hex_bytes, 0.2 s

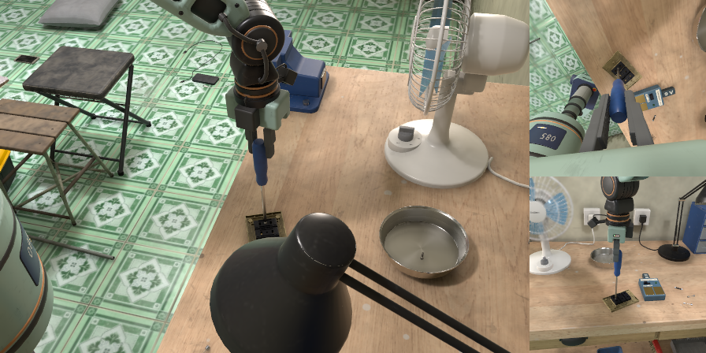R -37 595 672, 0 100 0, 89 0 -45, 19. Camera 775, -4 69 72, 100 5 0

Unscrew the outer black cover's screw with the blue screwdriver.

7EE802800800800800FFF
